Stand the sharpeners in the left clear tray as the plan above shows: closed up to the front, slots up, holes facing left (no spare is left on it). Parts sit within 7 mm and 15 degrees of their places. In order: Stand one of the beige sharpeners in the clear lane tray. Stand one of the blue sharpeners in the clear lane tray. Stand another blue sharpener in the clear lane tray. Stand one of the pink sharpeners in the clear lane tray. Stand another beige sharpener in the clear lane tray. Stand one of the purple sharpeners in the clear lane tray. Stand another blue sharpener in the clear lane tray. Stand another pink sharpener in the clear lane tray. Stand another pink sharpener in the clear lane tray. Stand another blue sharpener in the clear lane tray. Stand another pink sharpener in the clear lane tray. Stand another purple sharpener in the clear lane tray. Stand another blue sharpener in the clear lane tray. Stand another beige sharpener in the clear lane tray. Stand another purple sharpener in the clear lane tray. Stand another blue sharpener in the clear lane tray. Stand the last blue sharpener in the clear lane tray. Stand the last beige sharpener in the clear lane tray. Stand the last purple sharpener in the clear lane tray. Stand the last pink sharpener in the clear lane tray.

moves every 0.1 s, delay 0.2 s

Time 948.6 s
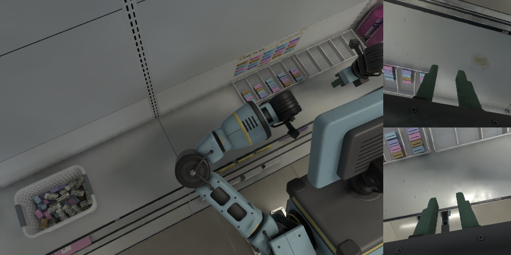C570 R632759387492598515588500547031e710731384 L562760350492598516411500454031e502723301

hold
hold
hold
hold
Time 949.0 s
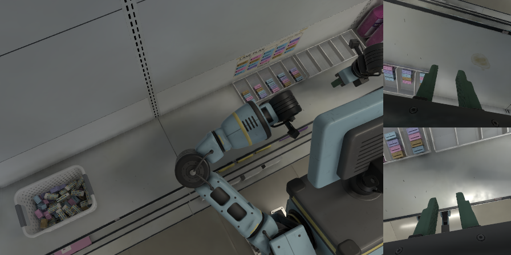C570 R632759387492598515588500547031e710731384 L562760350492598516411500454031e502723301

hold
hold
hold
hold
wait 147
done
